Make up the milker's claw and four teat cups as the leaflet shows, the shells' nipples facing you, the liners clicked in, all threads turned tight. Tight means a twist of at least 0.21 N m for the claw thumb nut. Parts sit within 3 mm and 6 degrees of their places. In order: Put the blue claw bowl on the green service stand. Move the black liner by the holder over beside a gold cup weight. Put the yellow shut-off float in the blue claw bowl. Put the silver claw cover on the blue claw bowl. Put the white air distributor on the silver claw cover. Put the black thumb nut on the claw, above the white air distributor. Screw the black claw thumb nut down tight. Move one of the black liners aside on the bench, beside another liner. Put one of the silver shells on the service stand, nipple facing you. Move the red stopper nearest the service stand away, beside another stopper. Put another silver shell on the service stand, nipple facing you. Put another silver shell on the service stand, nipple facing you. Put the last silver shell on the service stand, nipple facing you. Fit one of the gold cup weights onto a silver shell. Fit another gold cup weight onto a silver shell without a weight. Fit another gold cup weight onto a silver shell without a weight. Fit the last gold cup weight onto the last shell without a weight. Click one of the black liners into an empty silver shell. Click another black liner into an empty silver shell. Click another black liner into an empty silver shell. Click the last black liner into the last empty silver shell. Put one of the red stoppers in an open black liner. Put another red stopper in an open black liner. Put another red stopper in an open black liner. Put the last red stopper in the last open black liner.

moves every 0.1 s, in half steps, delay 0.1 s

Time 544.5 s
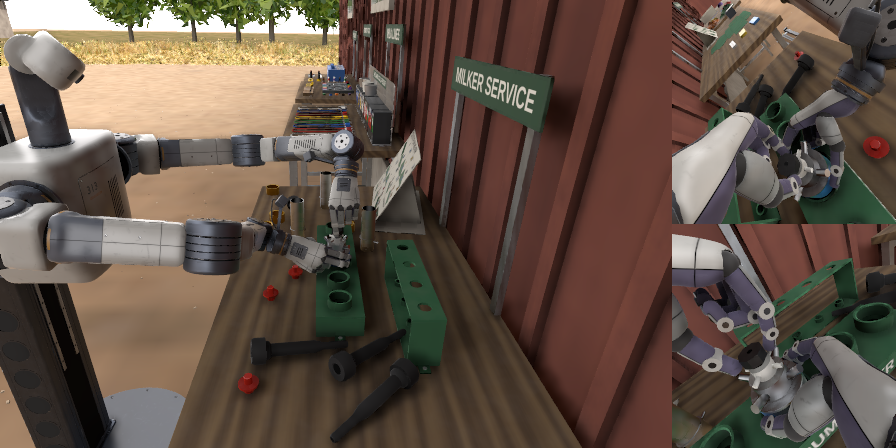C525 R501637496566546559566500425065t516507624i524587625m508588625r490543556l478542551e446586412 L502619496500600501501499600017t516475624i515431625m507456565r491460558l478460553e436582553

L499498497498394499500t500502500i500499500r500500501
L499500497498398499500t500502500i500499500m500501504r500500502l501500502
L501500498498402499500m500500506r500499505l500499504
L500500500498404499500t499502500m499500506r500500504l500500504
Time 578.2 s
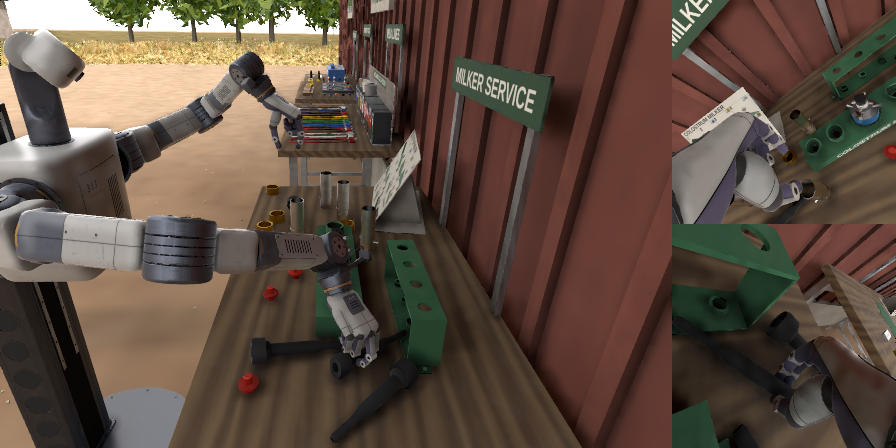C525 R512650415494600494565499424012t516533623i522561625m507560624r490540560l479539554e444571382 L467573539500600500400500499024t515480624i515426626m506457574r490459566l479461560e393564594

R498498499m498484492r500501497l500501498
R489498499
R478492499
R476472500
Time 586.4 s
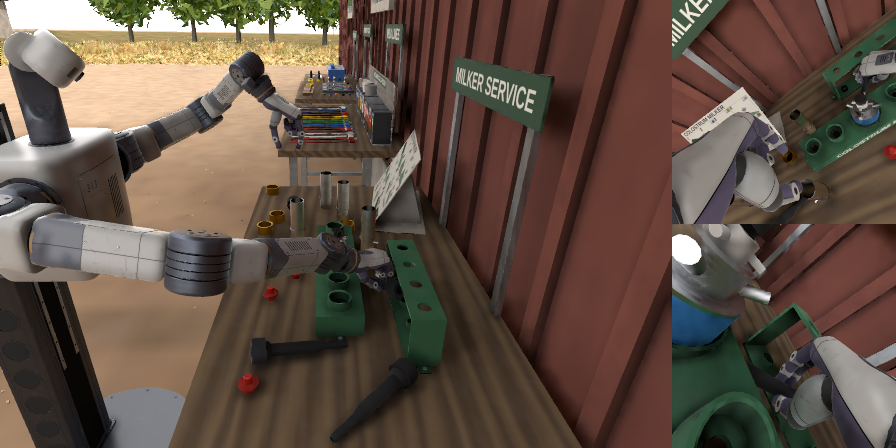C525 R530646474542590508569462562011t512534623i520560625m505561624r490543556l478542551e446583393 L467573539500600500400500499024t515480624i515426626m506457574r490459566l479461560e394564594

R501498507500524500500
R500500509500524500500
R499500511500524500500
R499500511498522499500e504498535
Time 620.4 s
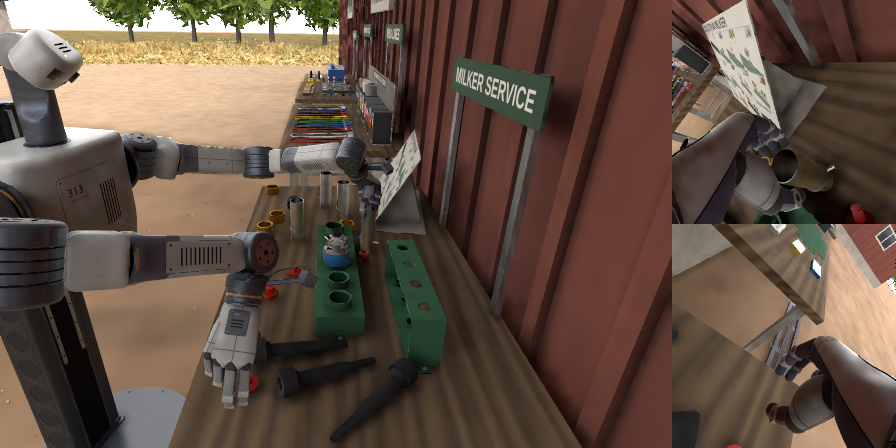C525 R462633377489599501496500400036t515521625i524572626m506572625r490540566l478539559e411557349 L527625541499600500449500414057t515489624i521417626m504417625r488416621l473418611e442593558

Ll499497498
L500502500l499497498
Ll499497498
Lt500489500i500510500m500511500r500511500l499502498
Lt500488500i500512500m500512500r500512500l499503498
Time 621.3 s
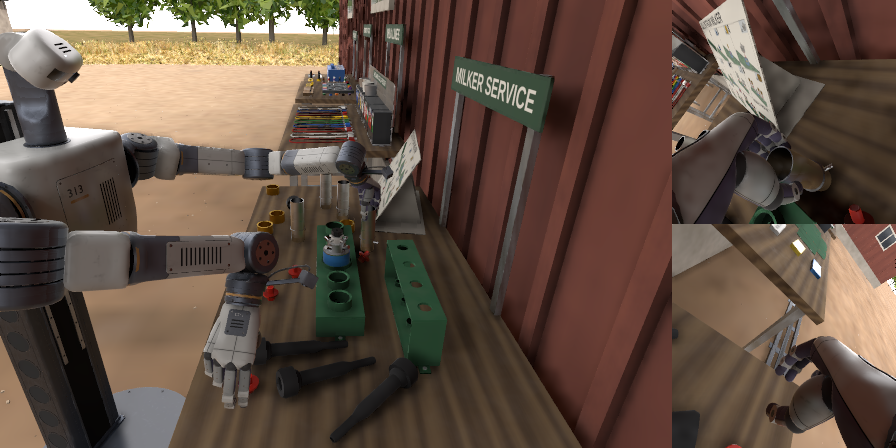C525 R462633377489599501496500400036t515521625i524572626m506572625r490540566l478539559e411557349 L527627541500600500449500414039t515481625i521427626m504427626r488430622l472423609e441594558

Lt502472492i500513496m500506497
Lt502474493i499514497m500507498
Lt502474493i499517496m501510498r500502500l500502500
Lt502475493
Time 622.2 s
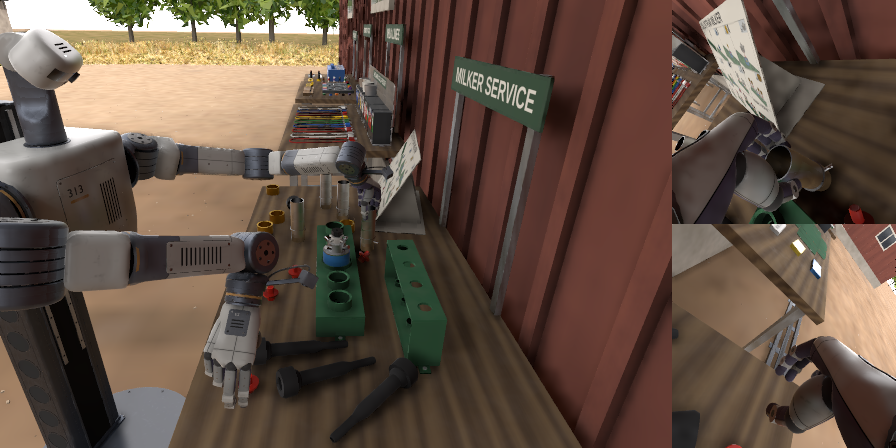C525 R462633377489599501496500400036t515521625i524572626m506572625r490540566l478539559e411557349 L527627541500600500449500414036t515478624i521427625m504426625r488432622l472431609e441594558

L501440498
L498418495500504500500
L492408479500522500500
L487412461500542500500
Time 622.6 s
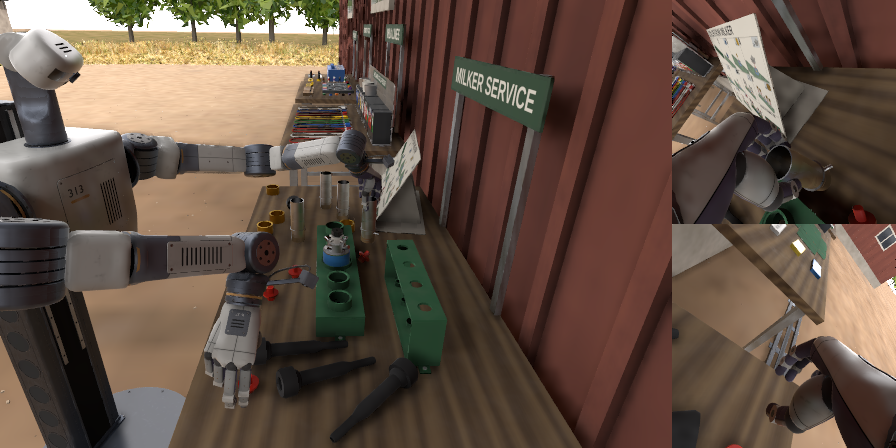C525 R462633377489599500496500400036t515521625i524572626m506572625r490540566l478539559e411557349 L527617541499600500449500414036t515478624i521427625m504426625r488432622l472431609e443591557

L486420449501554498500e491470520
L486426445500558500500
L484430444500560500500
L485434442500560500500
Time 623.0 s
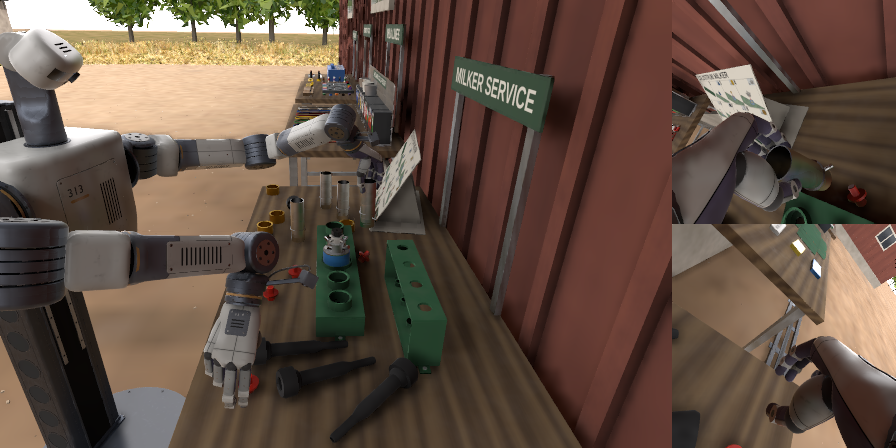C525 R462633377489599501496500400036t515521625i524572626m506572625r490540566l478539559e411557349 L524601532500600500423500436036t515478624i521427625m504426625r488432622l472431609e442585560

L484442440500558500500
L484448435500560500500
L481456432498560499500
L480464429498558499500
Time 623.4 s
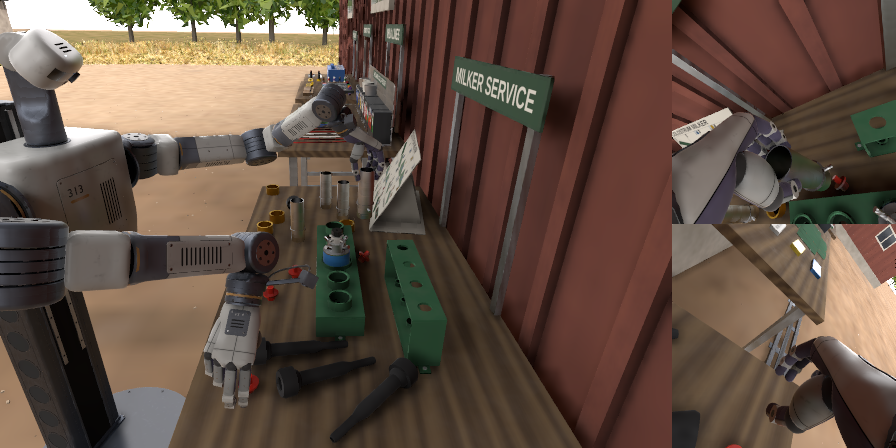C525 R462633377489599501496500400036t515521625i524572626m506572625r490540566l478539559e411557349 L521589519500600501404500473036t515478624i521427625m504426625r488432622l472431609e442581560

L480474425499558502500
L480482420500558500500e513492482
L479490417500558500500
L476496414500558500500
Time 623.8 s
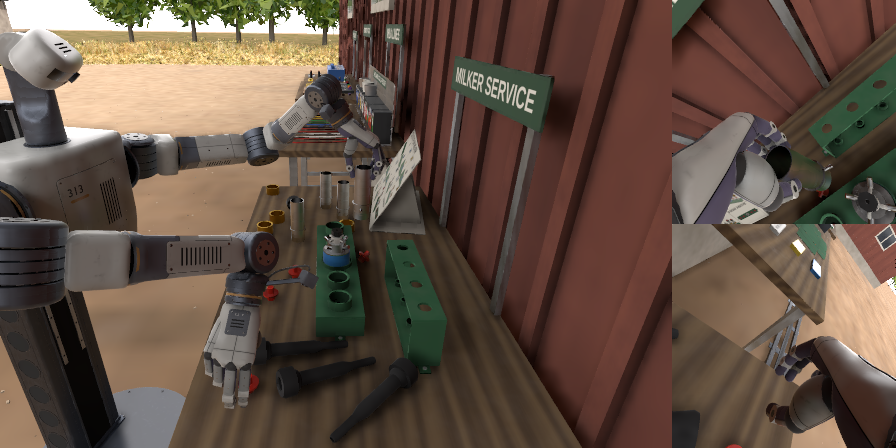C525 R462633377489599500496500400036t515521625i524572626m506572625r490540566l478539559e411557349 L517583504500600501401500514036t515478624i521427625m504426625r488432622l472431609e445580557

L476498414499558502500
L476500414499560502500
L476502414498560499500
L476506414498558499500
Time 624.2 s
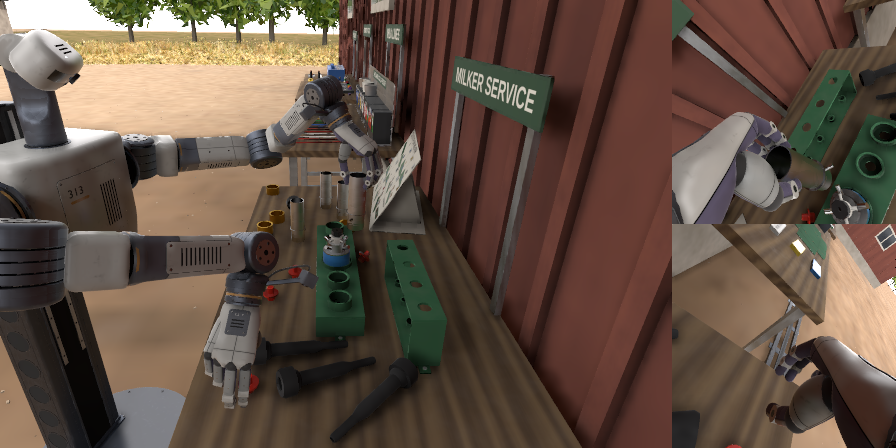C525 R462633377489599500496500400036t515521625i524572626m506572625r490540566l478539559e411557349 L513583487500600501415499553036t515478624i521427625m504426625r488432622l472431609e448581551

L477514417500558500500
L478520419500558500500
L479528422500558500500
L481534423500558500500
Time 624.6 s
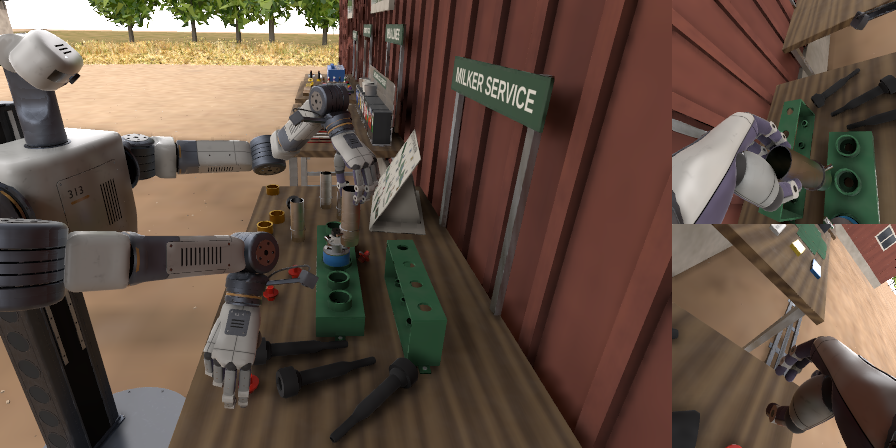C525 R462633377489599500496500400036t515521625i524572626m506572625r490540566l478539559e411557349 L508586470500600501444500583036t515478624i521427625m504426625r488432622l472431609e452583541

L480540425500558500500
L481544427500556500500
L483552441500546500500e506514459
L488558459500534500500e500524471
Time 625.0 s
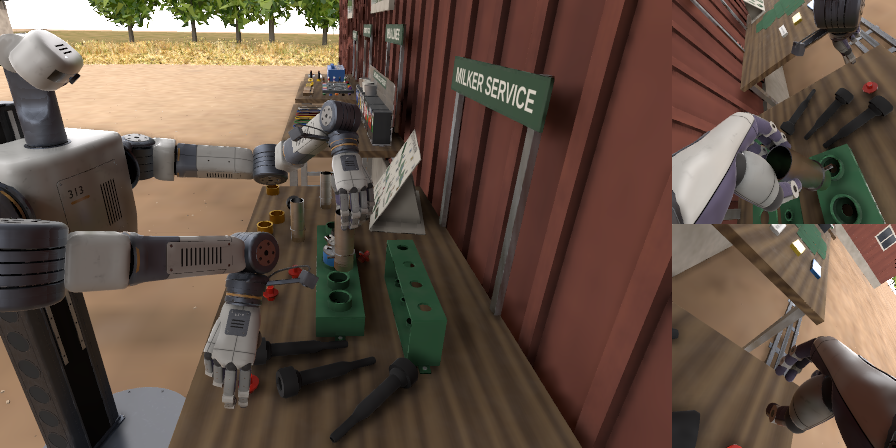C525 R462633377489599500496500400036t515521625i524572626m506572625r490540566l478539559e411557349 L504594454500600501482499598036t515478624i521427625m504426625r488432622l472431609e455587529

L494550480e497526488
L496536494500506500500e496522498
L500518500e497508505
hold
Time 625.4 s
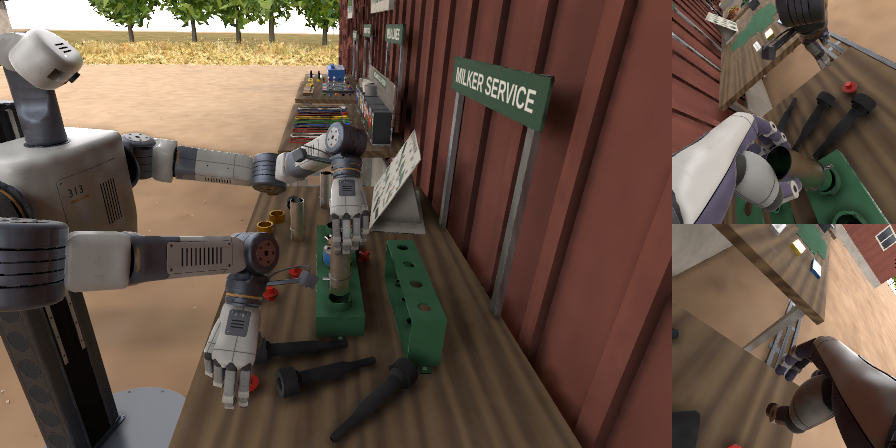C525 R462633377489599501496500400036t515521625i524572626m506572625r490540566l478539559e411557349 L503604448501600501497499600036t515478624i521427625m504426625r488432622l472431609e455591525

hold
hold
hold
L499504502498500499500
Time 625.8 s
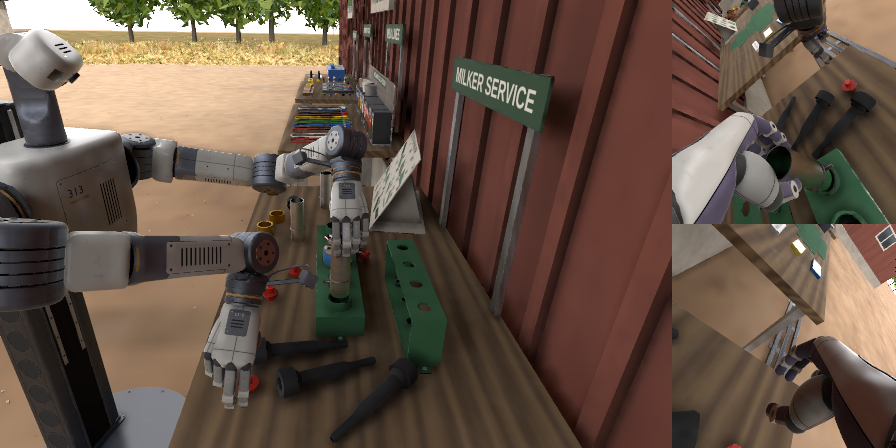C525 R462633377489599501496500400036t515521625i524572626m506572625r490540566l478539559e411557349 L503605448501600501497499600036t515478624i521427625m504426625r488432622l472431609e455591526

L498510504496500498500
L498518504
L499520502
L500520500
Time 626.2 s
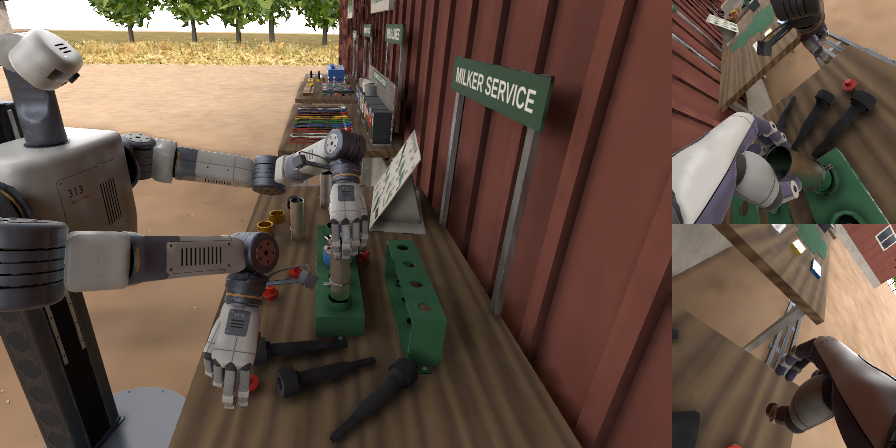C525 R462633377489599501496500400036t515521625i524572626m506572625r490540566l478539559e411557349 L503607449501600499497501600036t515478624i521427625m504426625r488432622l472431609e454593527

L500520500
L500518500
L499516502
hold
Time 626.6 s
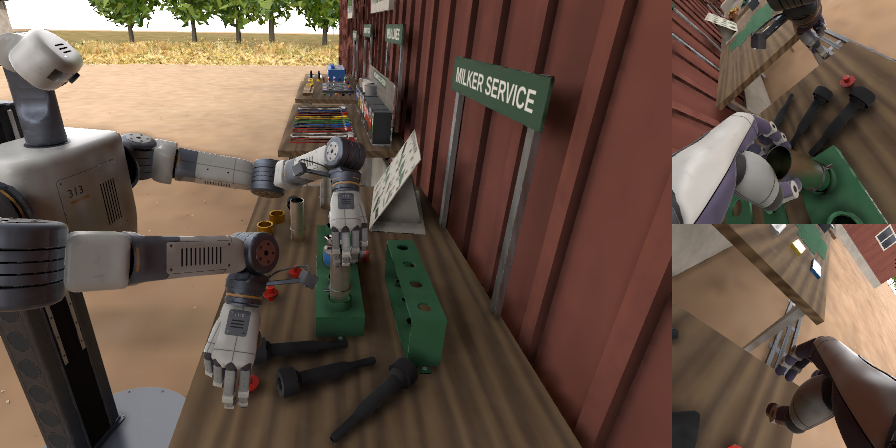C525 R462633377489599501496500400036t515521625i524572626m506572625r490540566l478539559e411557349 L503611449501600499497501600036t515478624i521427625m504426625r488432622l472431609e454595528

L500502500
hold
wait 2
L500500500t502487497i499508498m500505498
Lt500499500i500501500m500501500
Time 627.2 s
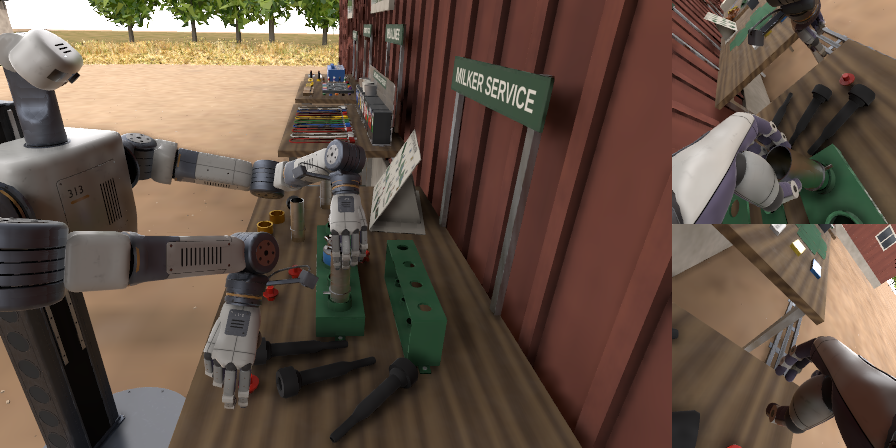C525 R462633377489599501496500400036t515521625i524572626m506572625r490540566l478539559e411557349 L503613449501600499497501600036t515478624i521427625m504426625r488432622l472431609e454596528

Lt500502500i500498500m500498500r500498500l500498500
Lt500504500i500496500m500496500r500495500l500495500
Lt500509500i500492500m500491500r500487500l501489500
Li500493500r500488500l501490500
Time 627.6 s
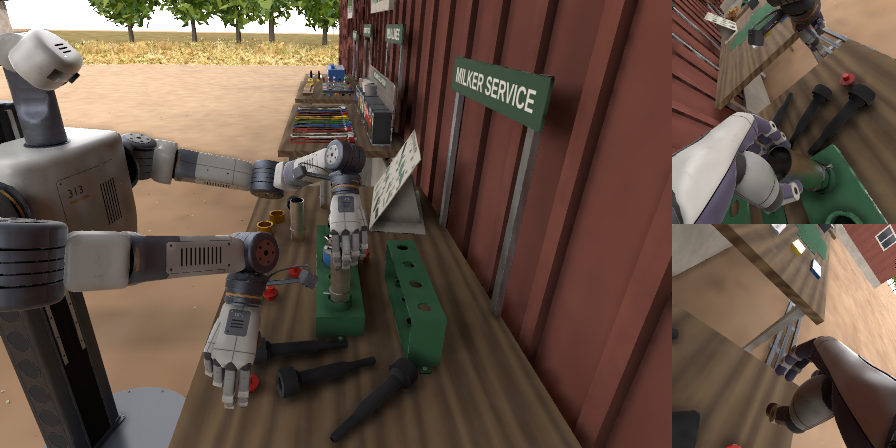C525 R462633377489599501496500400036t515521625i524572626m506572625r490540566l478539559e411557349 L503613449501600499497501600042t515481624i521424625m504424625r488430622l472429609e454596528

Lt500505500i500497500m500497500l500492500
Lt500501500m500501500
hold
Lt500499500l500499500
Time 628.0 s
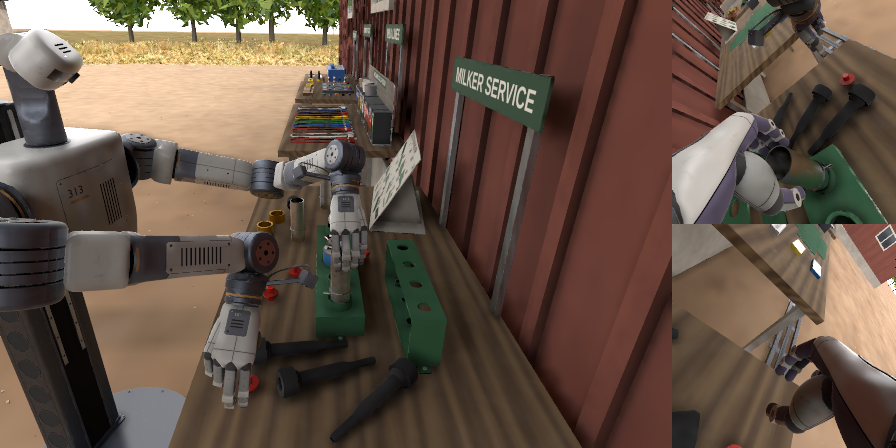C525 R462633377489599501496500400036t515521625i524572626m506572625r490540566l478539559e411557349 L503613449501600499497501600054t515488624i521419625m504419625r488419622l473417609e454596528

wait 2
L500490500
L500478500
L500458500
L500448500
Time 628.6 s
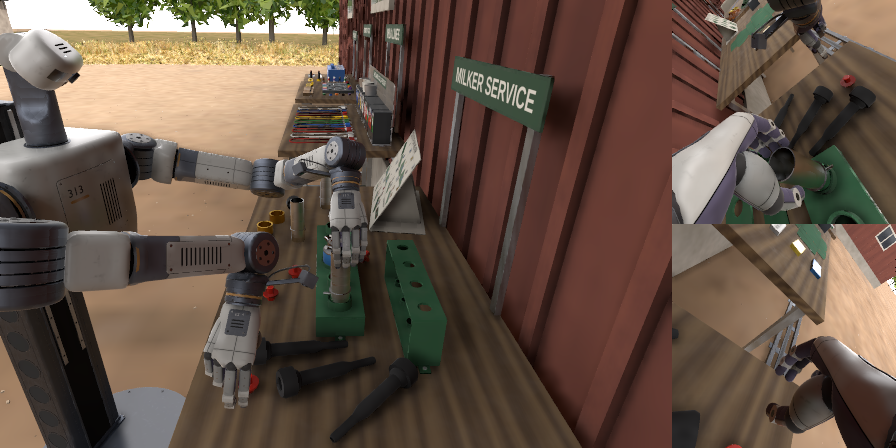C525 R462633377489599501496500400036t515521625i524572626m506572625r490540566l478539559e411557349 L503610449501600499497501600053t515487624i521419625m504419625r488419622l473417609e454595528

L500452500
L498468499
L498484499
L500494500
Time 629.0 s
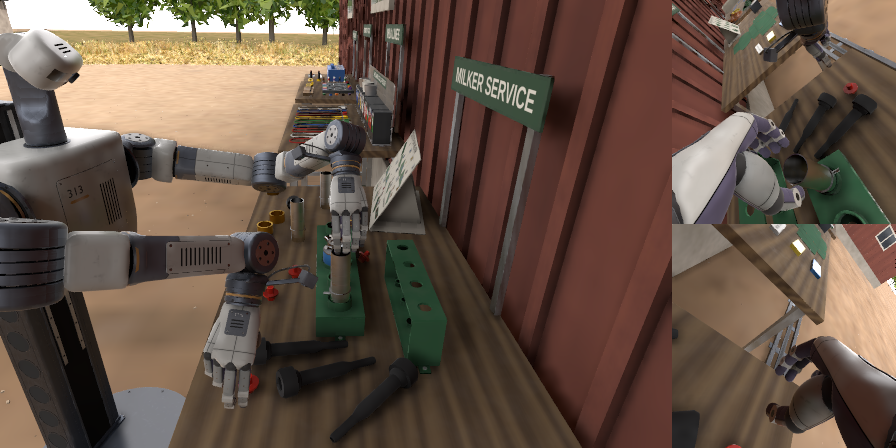C525 R462633377489599501496500400036t515521625i524572626m506572625r490540566l478539559e411557349 L502602449501600499497501600053t515487624i521419625m504419625r488419622l473417609e455591526

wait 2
Lt500501500i500499500m500501500
Lt500506501i499493501m500511495r500506498l500501500
Lt500515501i497484501m501529479r501526487l502517498
Lt500521499i495479498m502535460r502538468l505537485
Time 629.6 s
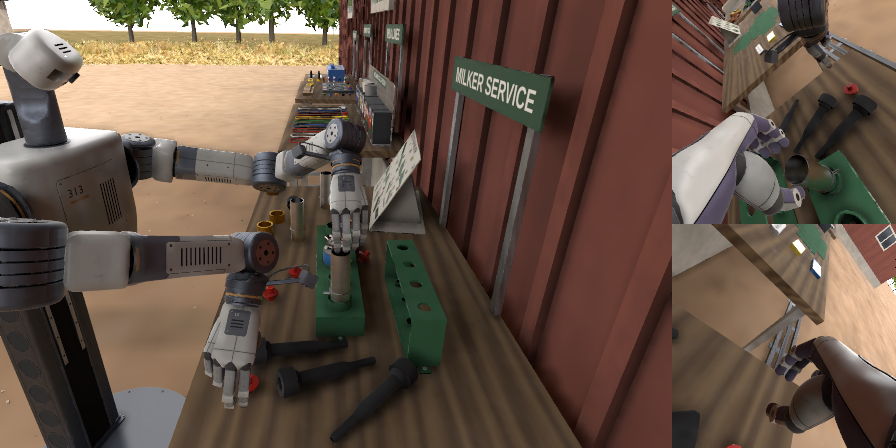C525 R462633377489599501496500400036t515521625i524572626m506572625r490540566l478539559e411557349 L503601449501600499497501600054t515489624i521417626m504422624r488420621l473417609e455590526

Lt500519498i495484497m502524457r502532453l506541463
Lm501509474r502516462l504525457
Lm500502491r501504481l502509469
Lm500500495l500501488
